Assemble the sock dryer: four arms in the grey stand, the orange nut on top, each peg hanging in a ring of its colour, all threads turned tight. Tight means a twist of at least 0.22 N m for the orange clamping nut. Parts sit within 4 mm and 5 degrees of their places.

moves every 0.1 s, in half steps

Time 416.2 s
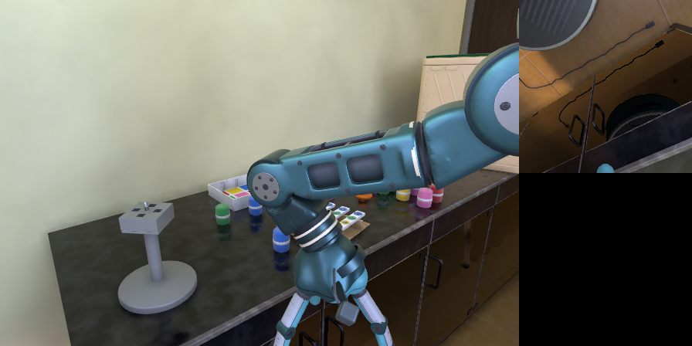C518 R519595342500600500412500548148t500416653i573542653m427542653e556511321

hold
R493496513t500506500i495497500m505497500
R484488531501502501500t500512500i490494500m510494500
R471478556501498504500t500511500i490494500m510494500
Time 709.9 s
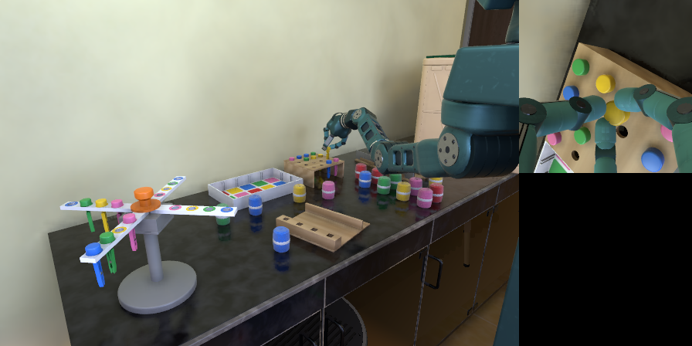C518 R567585584472578557534563430013t500491647i515509651m484509651e592570475

R500468500
hold
hold
hold
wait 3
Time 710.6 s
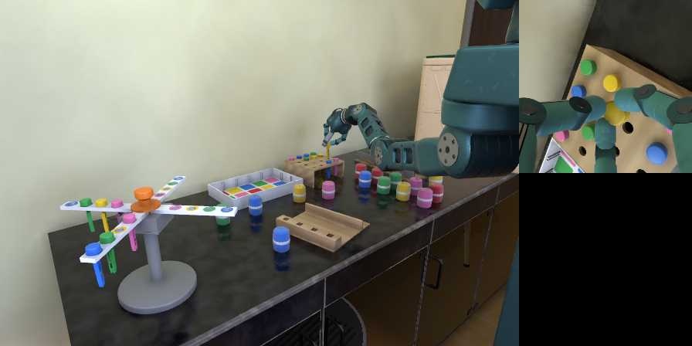C518 R567583584472578557534563430013t500491647i515509651m484509651e592568476

R500480500
R499458496
R487442479500496500500
R471440458500492500500
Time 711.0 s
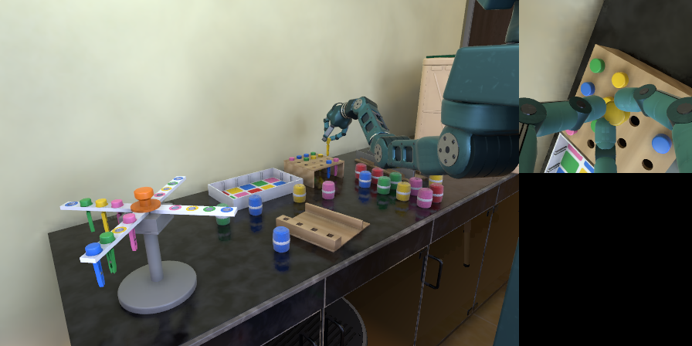C518 R566576582472578556535563430013t500491647i515509651m484509651e591566476

R452448432500486500500
R436458411500482500500
R427470399499476499500
R426474398499474499500
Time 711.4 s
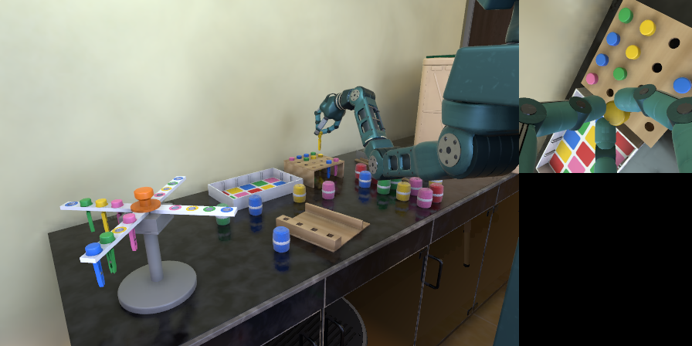C518 R553566565465578553543563436013t500491647i515509651m484509651e587575473

R427476397499472501500
R427476397499472501500
R426476398497470500500
R425476397499468499500
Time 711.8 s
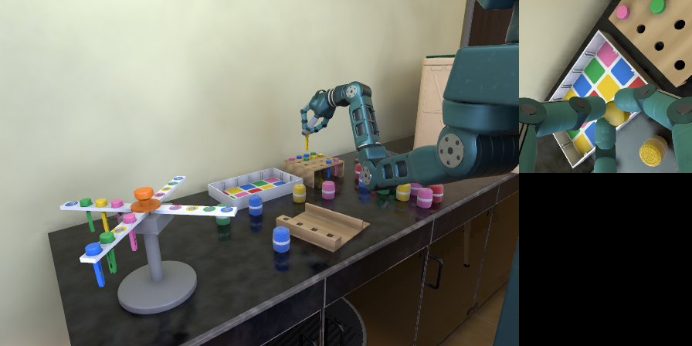C518 R537561544456578545555563445013t500491647i515509651m484509651e580580470

R426476395500466500500
R427478397499464501500
R427478397497464500500
R427476397499464499500
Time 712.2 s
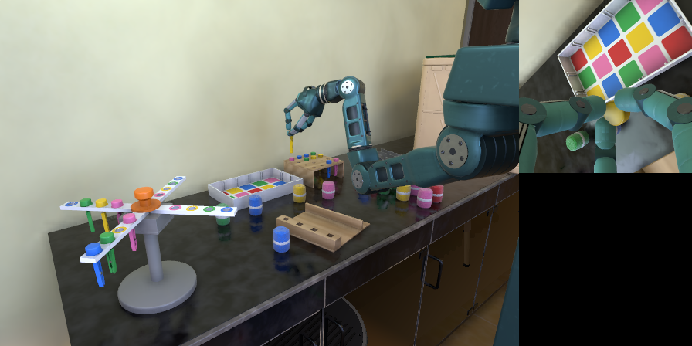C518 R521556522446578533566563460013t500491647i515509651m484509651e573581467

R427476397500462500500
R430478397499462501500
R432478395497462500500
R432476395500460500500
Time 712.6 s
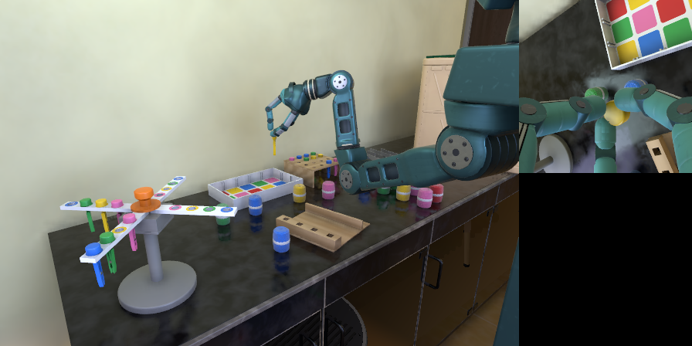C518 R506552500440578517575563479013t500491647i515509651m484509651e564579465

R432476395500460500500
R433478394499460501500
R436476394499460501500
R436476394500460500500
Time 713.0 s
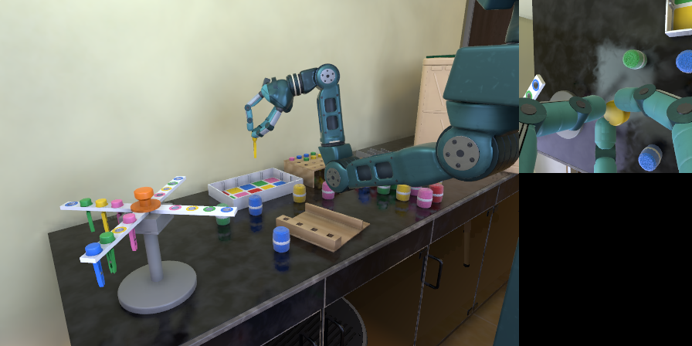C518 R491547478437578499578563501013t500491647i515509651m484509651e553575461

R436478394499460499500
R437478392497460500500
R439478391499460501500
R441476391501460501500
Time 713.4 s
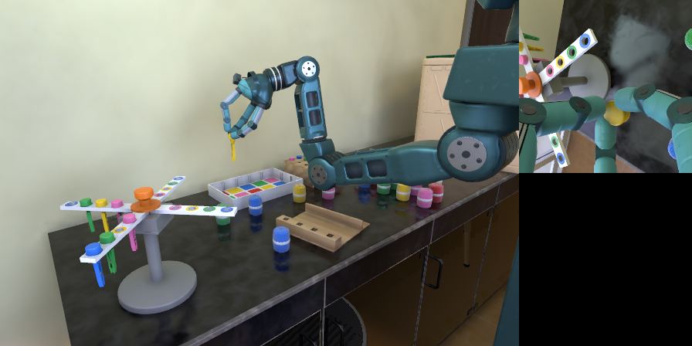C518 R477542455440578481574563523013t500491647i515509651m484509651e540570454

R440476389500460500500
R440476389499462501500
R443478389499464501500
R443478389500464500500
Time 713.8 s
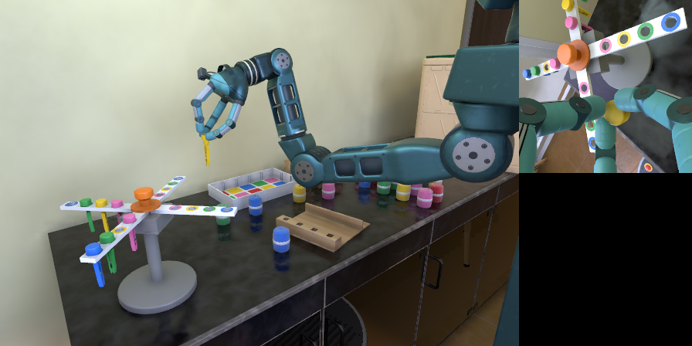C518 R465537431448578465565563543013t500491647i515509651m484509651e528563443

R443476389500464500500
R444478388499464501500
R443482386499466501500
R444490388499468501500
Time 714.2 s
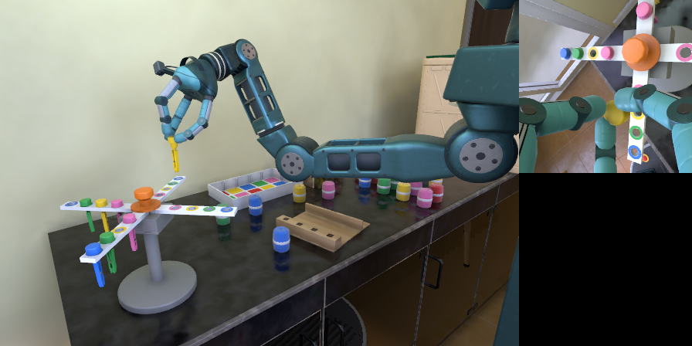C518 R452533408459578453552563558013t500491647i515509651m484509651e518554430

R450508396501472501500
R456524410501478501500
R463530431499484501500
R474530450499488501500
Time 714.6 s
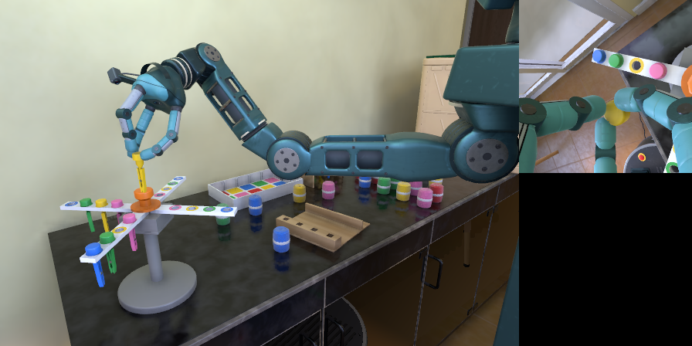C518 R442537388468578446541563567013t500491647i515509651m484509651e513549418

R484522468499492501500
R490516476500494500500
R491510483
R493508487500498500500
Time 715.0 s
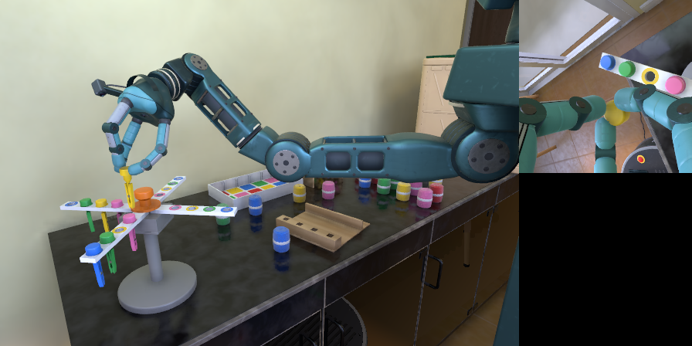C518 R439540382470578445537563568013t500491647i515509651m484509651e513549414

hold
hold
hold
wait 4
R503500500
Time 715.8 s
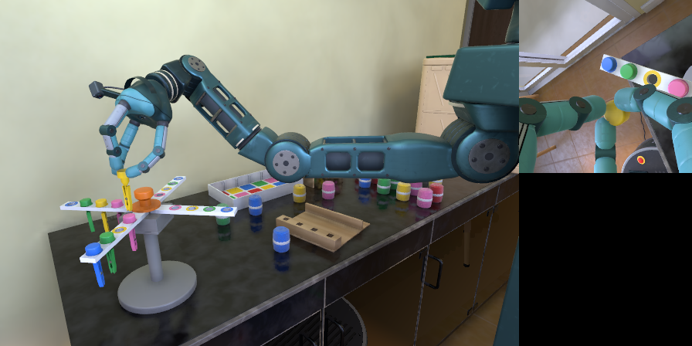C518 R439541382470578444537563568013t500491647i515509651m484509651e512549414

hold
hold
hold
R482512496t500501500i485491492m515491492
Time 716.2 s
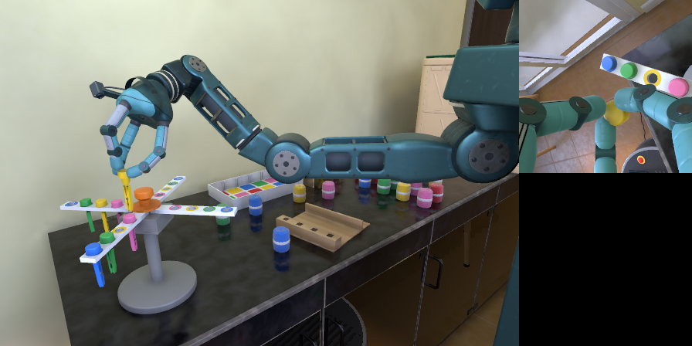C518 R439541382470578444537563568013t500491647i515509651m484509651e512549414

R466524492t500502499i484491491m516491491
R470530491
R482528496501500501500
R492526500
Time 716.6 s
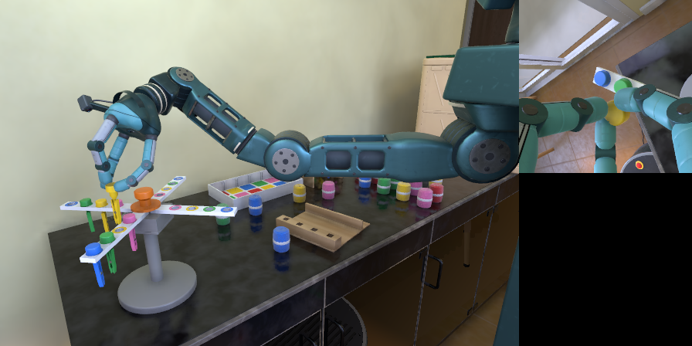C518 R433547380471578445537563569012t500493646i515509651m484509651e512547412

R497522500
R500520500
R500520500
R500514500
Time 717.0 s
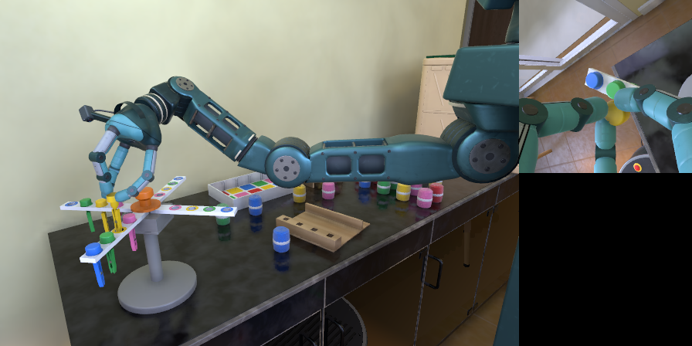C518 R433552380470578445537563569012t500493646i515509651m484509651e512551412

hold
hold
R500520500
R500542500
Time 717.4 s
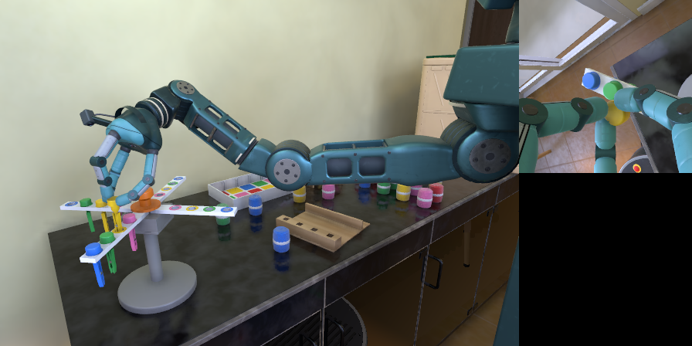C518 R433555380470578445537563569012t500493646i515509651m484509651e512553412

R500552500
R500544500
R501534499
R501526499
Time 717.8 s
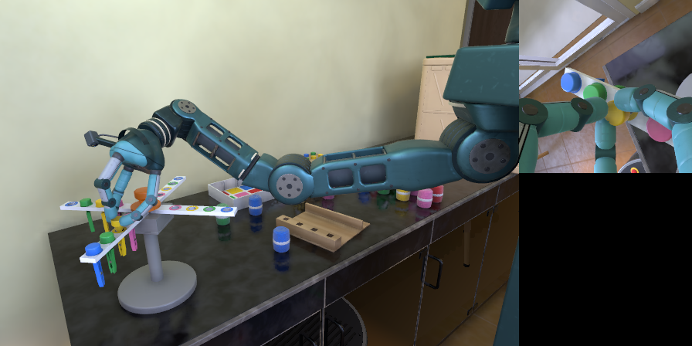C518 R433563380470578445537563569012t500493646i515509651m484509651e514560412

R500522500
R499522499
R499530496m516491491
R497532494
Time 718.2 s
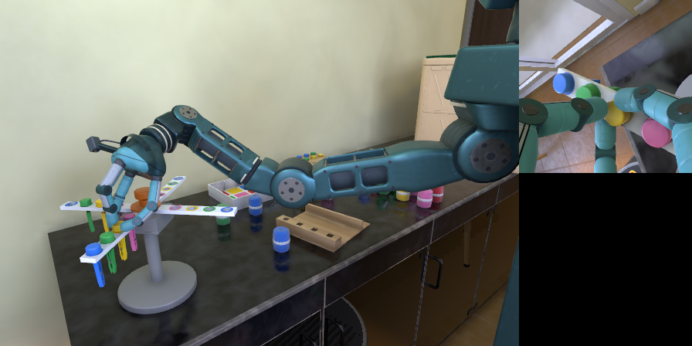C518 R433566380469578445536563569012t500493646i515509651m485509651e514562412

R497526494
hold
hold
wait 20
R500510497
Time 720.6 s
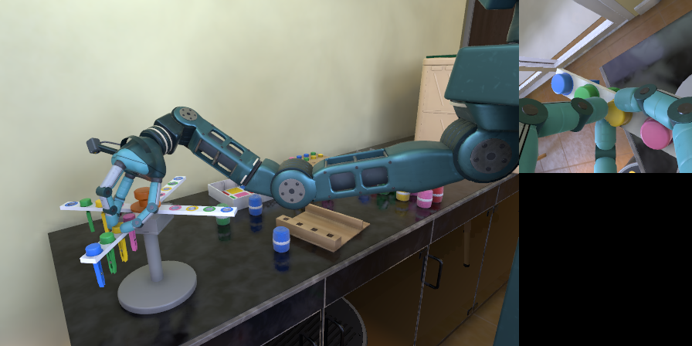C518 R433566380469577445536563569012t500493646i515509651m485509650e514563412

R500500500m515491492
R500498500t500496502i489494494m510494495
Rt500487505i499499499m501500499
Rt500483506i506503501m494503501
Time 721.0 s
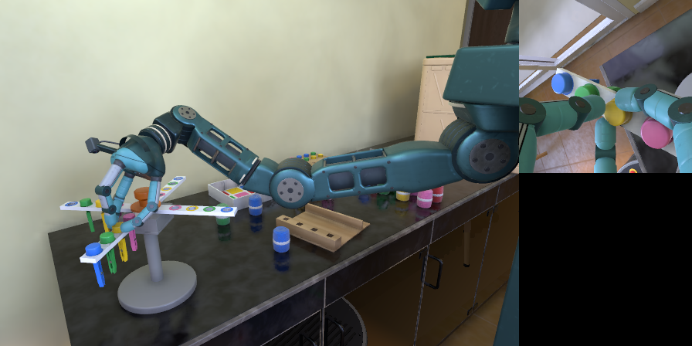C518 R433566380470578445536563569016t500488648i516509651m484509651e514562412

Rt500486504i507504501m493504501
Ri507504502m493504502
R500498500i503502501m496502502
R500480500
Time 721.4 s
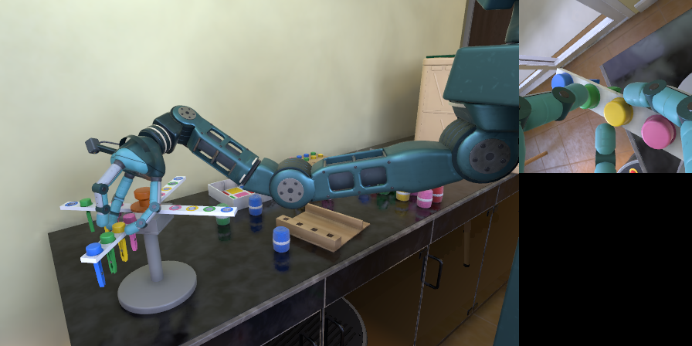C518 R433566380470578445537563569036t500474652i523513653m477513653e514562412

R500462500m501500500
R500452500i499500500
R500450500
R500448500
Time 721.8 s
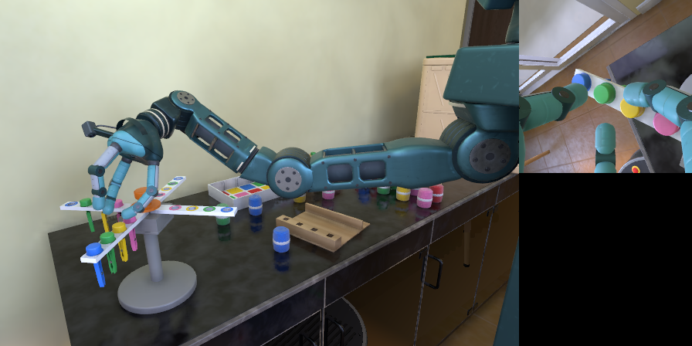C518 R433557380470578445537563569036t500474652i523513653m477513653e513556412

R500448500
R500452500
R500456500
R500472500
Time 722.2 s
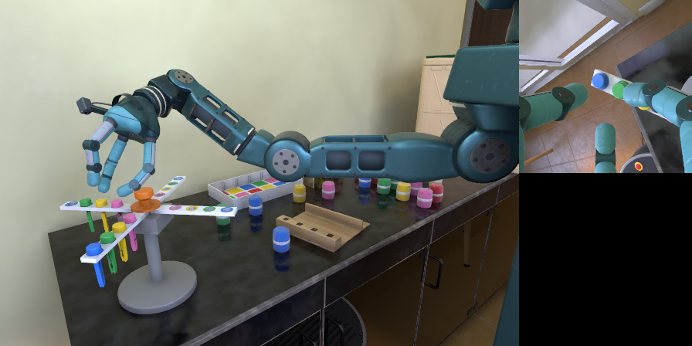C518 R433547380470578445536563569035t500474652i522513653m477513653e512547412

hold
hold
hold
B498500498
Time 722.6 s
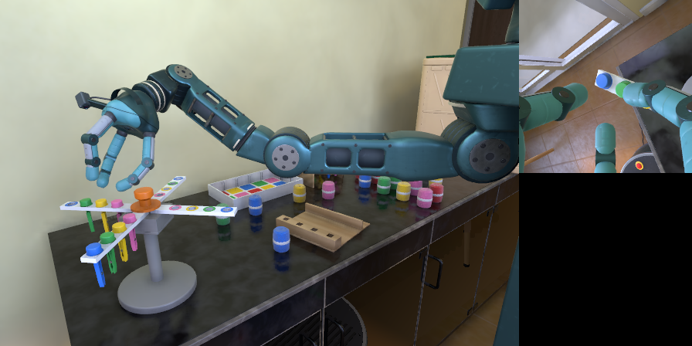C518 R433545380470578445537563569035t500474652i522513653m477513653e512546412

B494500490
B486500478
R503498500 B479501465
B472501455
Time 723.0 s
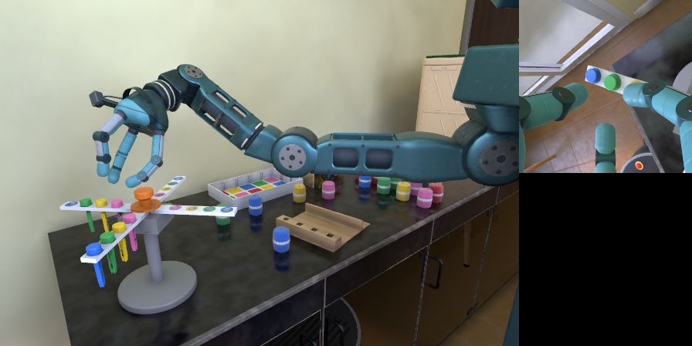C518 R436545387466578447542563566035t500474652i522513653m477513653e516546412

R503498500 B466502445
R501500501 B460502437
B456503430
B453503426
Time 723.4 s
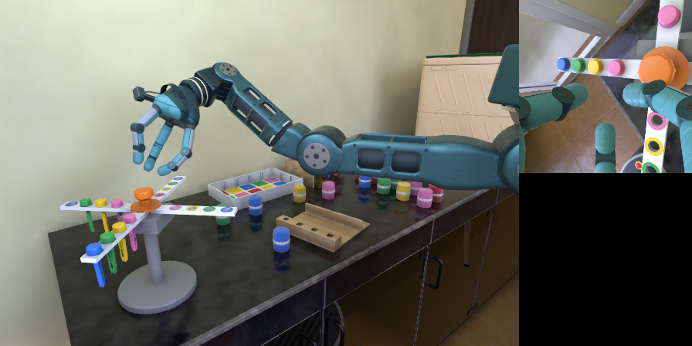C518 R447545402457578454553563557035t500474652i522513653m477513653e529546413

R500500500 B450504422
B449504420
R500500500 B449504420
B450504422
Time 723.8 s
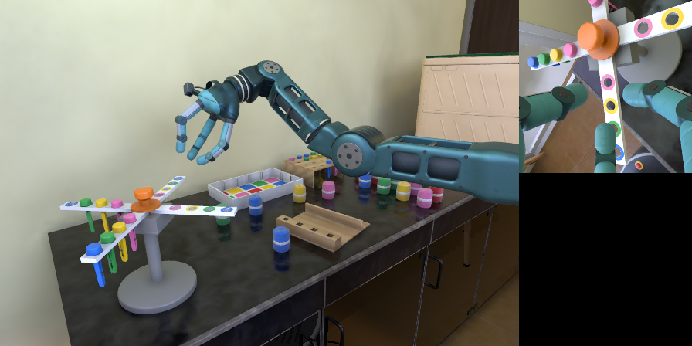C518 R464545418447578466565563543035t500474652i522513653m477513653e547546409

B452504425
B455503430
B459503437
B464502444
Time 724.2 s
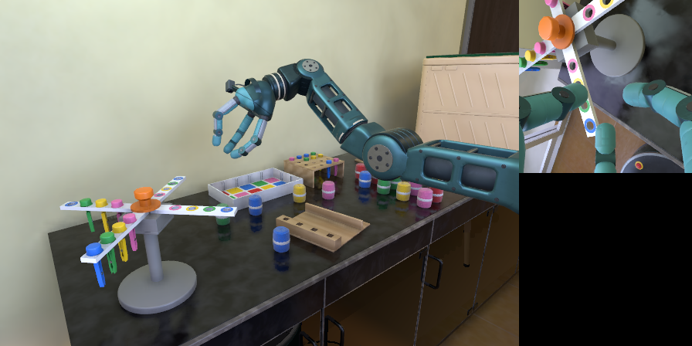C518 R482545428442578477572563529035t500474652i522513653m477513653e561546402

B470502453
R499500501 B477501465
R497502500 B485501476
B492501487
